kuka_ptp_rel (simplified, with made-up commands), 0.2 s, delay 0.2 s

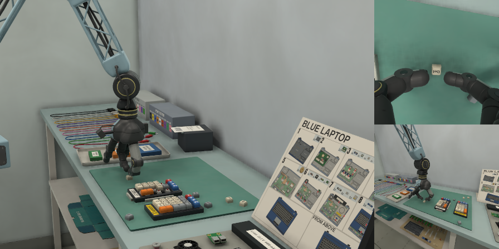R joints 13 27 -10 129 10 26 -115, 516 -183 29, -1 0 -100, 10 99 0, 22, tips 0 -24 158, 30 124 157, 0 21 160, -30 125 157. Torso joints 438. Camera -206 -1581 561, 54 81 -24, 83 -56 -1

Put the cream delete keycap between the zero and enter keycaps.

PTP_REL {A1 0.10, A2 0.14, A3 0.06, A4 0.01, A5 0.02, A6 -0.13, A7 -0.08}
GRIP(9.0)
SET_thumb({thumb_x 0.0, thumb_y 1.5, thumb_z 0.0})
SET_middle({middle_x 0.0, middle_y -2.2, middle_z 0.0})
